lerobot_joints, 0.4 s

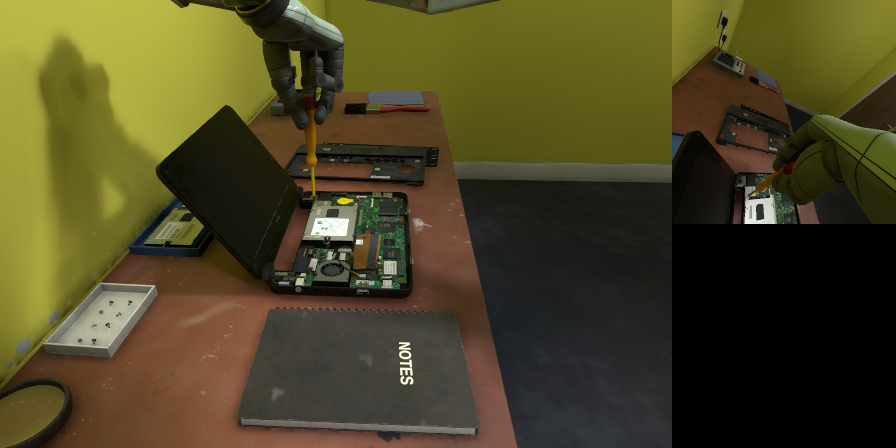R joints -74 32 66 -42 -106 94, 371 513 167, 6 -5 -100, 87 -49 8, 5, tips 20 44 148, 30 67 150, 8 69 150, -14 52 67. Torso joints 736. Camera -289 379 359, 86 13 -49, 13 -99 -4
{"j1.pos": -74.1, "j2.pos": 32.0, "j3.pos": 66.1, "j4.pos": -41.7, "j5.pos": -105.7, "j6.pos": 94.3, "grip.pos": 4, "thumb_x.pos": 20.0, "thumb_y.pos": 44.2, "thumb_z.pos": 148.2, "index_x.pos": 30.4, "index_y.pos": 66.6, "index_z.pos": 149.8, "middle_x.pos": 8.3, "middle_y.pos": 69.2, "middle_z.pos": 149.7, "ring_x.pos": -13.5, "ring_y.pos": 51.8, "ring_z.pos": 67.4, "t1.pos": 735.7}

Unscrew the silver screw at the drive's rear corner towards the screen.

{"j1.pos": -74.2, "j2.pos": 31.6, "j3.pos": 66.3, "j4.pos": -41.6, "j5.pos": -105.7, "j6.pos": 94.5, "grip.pos": 0, "thumb_x.pos": 21.4, "thumb_y.pos": 55.6, "thumb_z.pos": 144.9, "index_x.pos": 28.5, "index_y.pos": 59.8, "index_z.pos": 147.4, "middle_x.pos": 8.3, "middle_y.pos": 62.6, "middle_z.pos": 146.6, "ring_x.pos": -13.5, "ring_y.pos": 51.4, "ring_z.pos": 67.7, "t1.pos": 735.8}
